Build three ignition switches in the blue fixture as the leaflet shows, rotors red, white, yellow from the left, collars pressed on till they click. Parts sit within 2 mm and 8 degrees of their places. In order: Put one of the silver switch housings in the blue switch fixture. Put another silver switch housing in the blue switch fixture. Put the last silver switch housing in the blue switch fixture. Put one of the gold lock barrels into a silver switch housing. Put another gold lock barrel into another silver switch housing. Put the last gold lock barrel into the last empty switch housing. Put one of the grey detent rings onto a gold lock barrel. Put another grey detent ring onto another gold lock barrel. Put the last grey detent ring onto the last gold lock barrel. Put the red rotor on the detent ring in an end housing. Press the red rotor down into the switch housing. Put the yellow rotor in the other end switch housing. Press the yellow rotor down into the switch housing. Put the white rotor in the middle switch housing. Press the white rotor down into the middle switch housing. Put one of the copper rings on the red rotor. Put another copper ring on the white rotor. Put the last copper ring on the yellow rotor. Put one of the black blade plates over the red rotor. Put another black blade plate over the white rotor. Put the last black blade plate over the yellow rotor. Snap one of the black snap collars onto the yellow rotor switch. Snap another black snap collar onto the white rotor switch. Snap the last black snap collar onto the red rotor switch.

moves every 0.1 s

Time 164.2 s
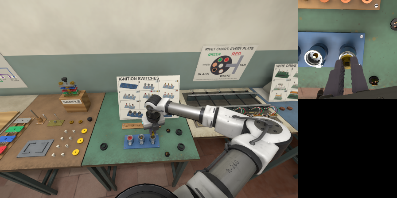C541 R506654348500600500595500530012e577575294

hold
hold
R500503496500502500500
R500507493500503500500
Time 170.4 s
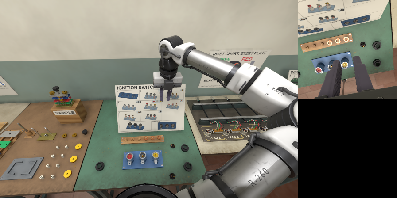C541 R520596355500600500600500505021e575548288

B571505500
B571504500
B568504500
B564504500
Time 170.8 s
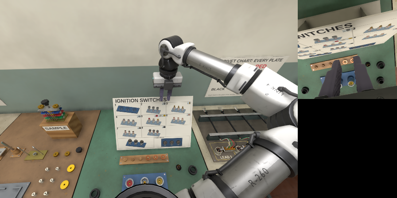C541 R520596355500600500600500505021e575548288

B557504500
B548503500
B538503500
B527502500
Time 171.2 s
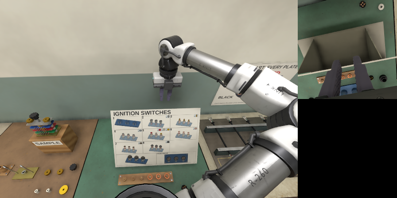C541 R520597355500600500600500505021e575548284

B515501500
hold
hold
hold
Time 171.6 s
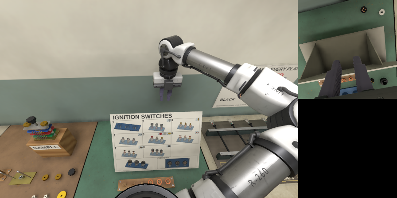C541 R520596355500600500600500505021e575548285

hold
R500501501
hold
hold
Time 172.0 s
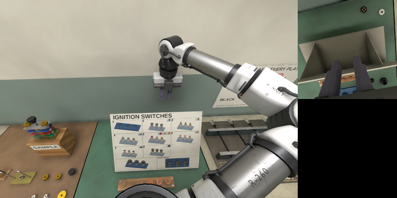C541 R520596355500600500600500505021e575548284

B499499500
B496495500
B491489500
B486481500
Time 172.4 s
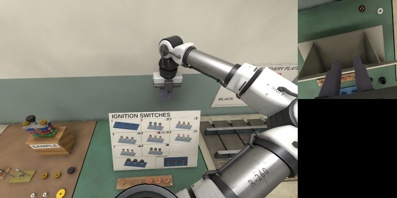C541 R520596355500600500600500505021e575548285

B481475500
B477469500
B473465500
B471461500
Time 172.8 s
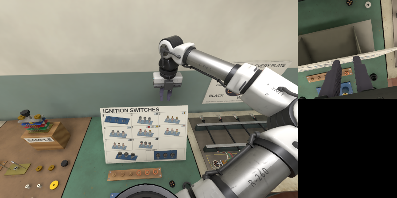C541 R520596355500600500600500505021e574548286

B469459500
B467457500
B466456500
B467456500
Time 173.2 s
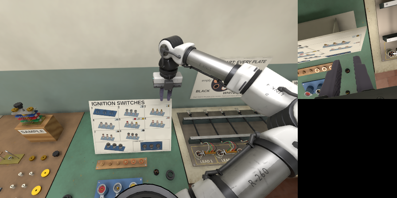C541 R520596355500600500600500505021e573548286

B468458500
B470460500
B472464500
B476468500
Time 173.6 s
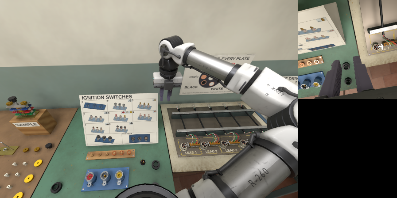C541 R520596355500600500600500505021e575548285

B480474500
B485479500
B489486500
B494492500
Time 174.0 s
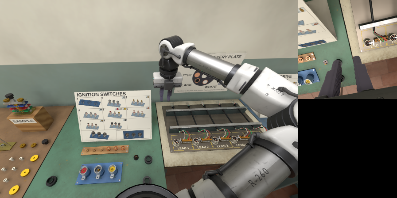C541 R520596355500600500600500505021e575548285

B498496500
B501494500
B503488500
B504480500
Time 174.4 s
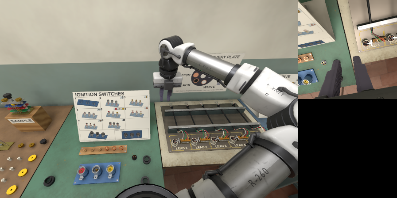C541 R520596355500600500600500505021e575548284

B504474500
B505469500
B506464500
B507460500
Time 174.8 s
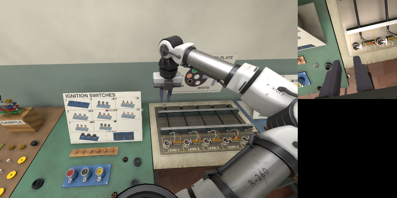C541 R520596355500600500600500505021e574548284

B507458500
B507457500
B507456500
B507456500
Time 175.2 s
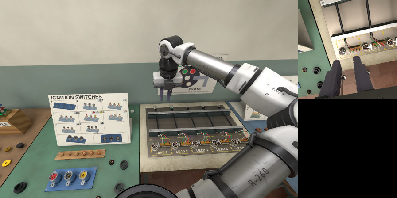C541 R520596355500600500600500505021e576548285

B507458500
B507461500
B506465500
B505469500
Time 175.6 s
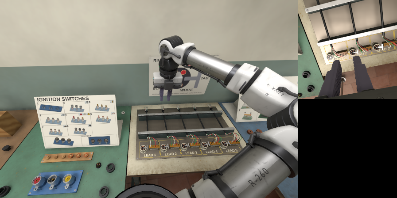C541 R520596355500600500600500505021e574548284

B504474500
B504480500
B503486500
hold
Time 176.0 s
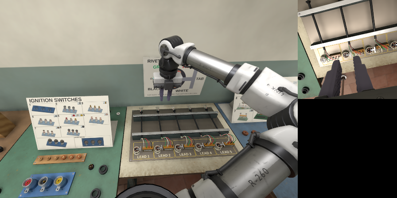C541 R520596355500600500600500505021e575548284

hold
hold
hold
hold
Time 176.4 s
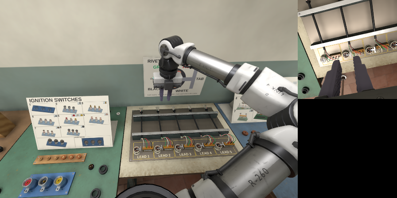C541 R520596355500600500600500505021e576548285

R491510508500502500500
R481520516500503500500
R472530523500505500500
R469534527500506500500
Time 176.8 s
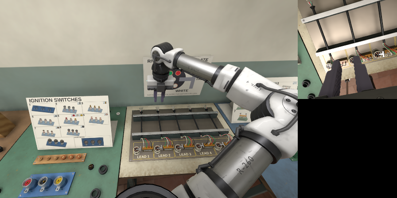C541 R512605362500600500600500500021e572550292

R466536528500506500500
R465537528500505500500
R465537529501506500500
R465537529501506501500
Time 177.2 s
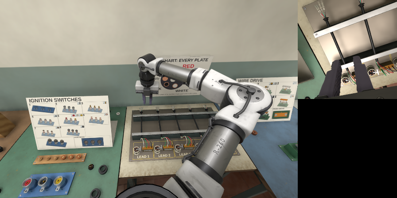C541 R498620373500600500600499492021e563556307

R466536529501506501500
R466537528500506500500
R466537529500506500500
R465537528501506500500
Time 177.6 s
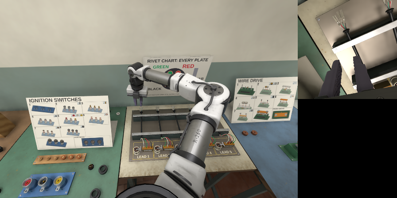C541 R484635385500600499599500484021e550565321

R464535528501506500500
R461533526501506500500
R457530523501505501500
R453527519501505501500
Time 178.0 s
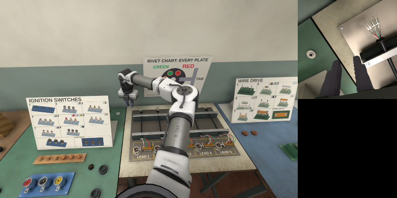C541 R470647394500600499597500477021e533574331

R449522515500505500500
R448517511500504500500
R455512507501503500500
R467507505
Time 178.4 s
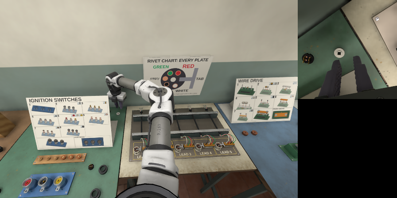C541 R449655399501600500596499471021e514580336

R482503503
R493501501500501501500
hold
hold
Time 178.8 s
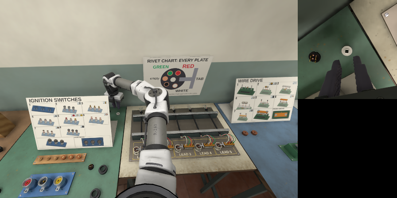C541 R446655399500600500596500470021e510581337

hold
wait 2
R499500500
hold
hold
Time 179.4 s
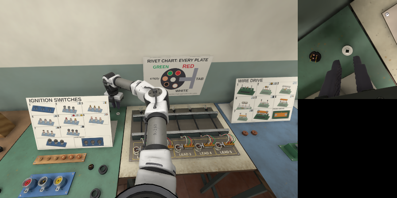C541 R445655399500600500596500470021e510581337

hold
R500515500
R500529499
R499535499
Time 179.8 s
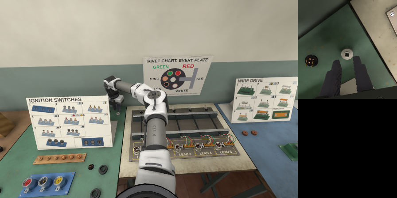C541 R445662399500600500596500470021e509584337

R499529500
R499520500
R500512500
R500505500
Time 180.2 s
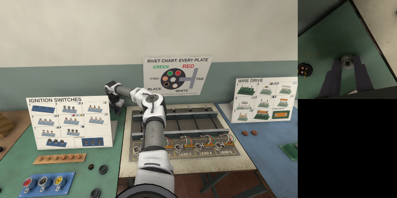C541 R445670399500600500596500470021e507588337

R500503499
R500502500500500500487
hold
hold
hold
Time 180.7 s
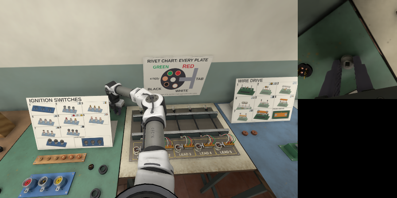C541 R445670399500600500596500470016e507589337

hold
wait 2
R500502499500500500495
hold
hold
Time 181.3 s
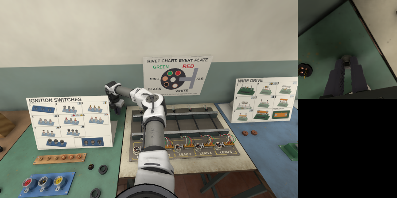C541 R445670399500600500596500470012e507589337

hold
R500496500
R500488500
R501475500
R502465500
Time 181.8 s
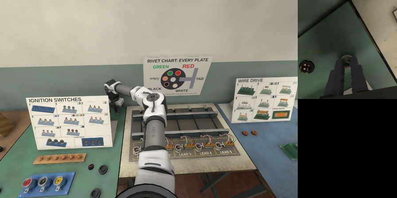C541 R445665399500600500596500470012e508586337

R506456503500504500500
R511450505500508500500
R516448506500512500500
R517448502499512500500
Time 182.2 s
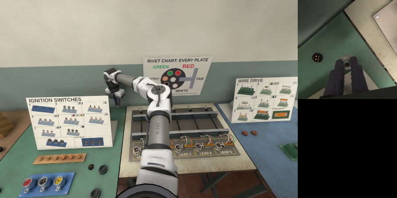C541 R449646400500600501592501461012e513576336

R512447494
R504446485500500500500
R499446479500496500500
R498447477500495499500
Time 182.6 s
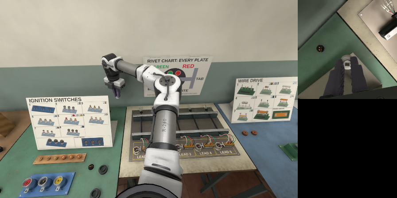C541 R452627397500600501590501457012e519564334

R496448475499494500500
R495451473499493500500
R491458466499492500500
R486467459500491500500
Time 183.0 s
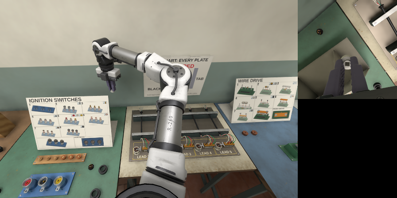C541 R451606387500600500594500465012e522553330

R481481453500491500500
R478493450499491500500
R476504449499491500500e499492497
R474510450499491500500
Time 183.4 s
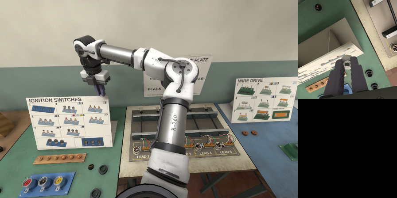C541 R442600365500600500598500478012e524548328

R473514452500491500500
R472518453499491500500e488517510
R470522456499491500500e483523513
R469526459500491500500
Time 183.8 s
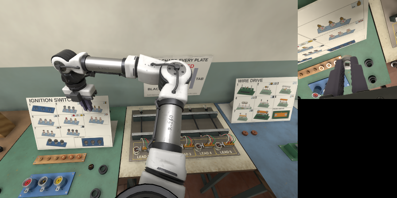C541 R432606348500600500599500489012e519552331

R468528462500490500500
R468530463500490500500
R468531464500491500500
R468532464500491501500
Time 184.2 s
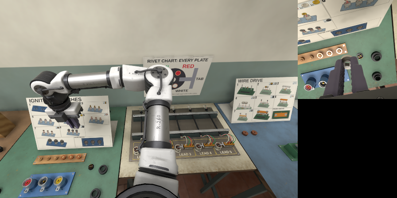C541 R417619331501600500600499504012e508557334

R468531464500491501500
R468531464500491500500
R468530464500491500500
R468530464500491500500
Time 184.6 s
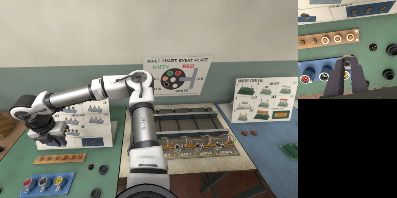C541 R405632316501600500599499517012e492563335

R468531463500490501500
R468531463500490501500
R468531464500491501500
R469529466500492500500
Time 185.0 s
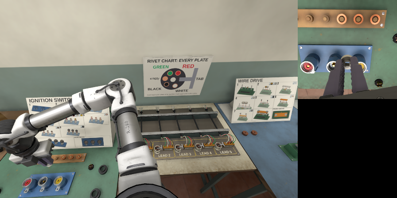C541 R393643303500600500596500529012e475570333

R474524471500493500500
R481518478500494500500
R490510488
hold
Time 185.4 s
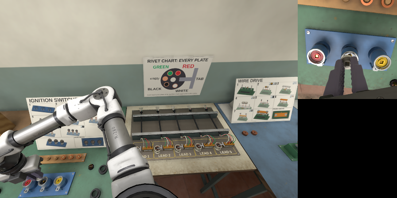C541 R384652292501600500593499538012e464575329

hold
hold
R503504498500499501500
R506508495500498500500
